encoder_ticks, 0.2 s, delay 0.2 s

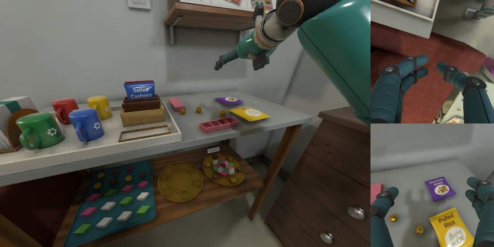R joints 38 40 -4 133 -1 -91 129, 558 -330 171, 86 -29 -42, -29 -95 7, 112, tips 0 -65 145, 12 64 147, -12 64 147. L joints 65 101 -28 111 104 -97 48, 419 401 206, 1 0 -100, -97 -24 -1, 13, tips 0 16 146, 12 -14 147, -12 -14 147. Torso joints 415. Base. Head -18 28. Camera 187 -28 193, 84 -27 -47, -31 -95 0
2475,2498,2007,3566,2035,1009,3517,112,0,-65,145,12,64,147,-12,64,147,2782,3195,1732,3316,3236,946,2599,13,0,16,146,12,-14,147,-12,-14,147,415,0,0,2048,1842,2367

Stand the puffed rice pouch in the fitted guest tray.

2547,2557,2098,3452,2341,850,3392,112,0,-65,145,12,63,147,-12,64,147,2782,3194,1731,3316,3234,946,2599,13,0,16,146,12,-14,147,-12,-14,147,415,0,0,2048,1842,2367
